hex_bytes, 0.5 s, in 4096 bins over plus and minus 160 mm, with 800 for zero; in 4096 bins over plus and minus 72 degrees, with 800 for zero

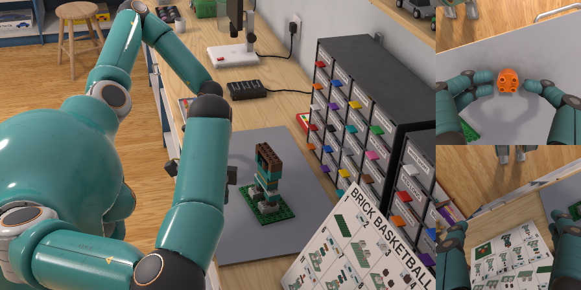R -16 677 730, 0 100 1, 18 -1 98, 126, tips 0 -75 146, 12 74 147, -12 74 147. L -26 935 1268, 0 100 0, 11 0 99, 42, tips 0 30 129, 12 -29 130, -12 -29 131. Base. Camera 955, 0 57 82, 100 1 0

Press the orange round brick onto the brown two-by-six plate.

80080080080080080000080080080080080080080080080080180183C800800800CF380075C7FD80089A80280089B800800800800
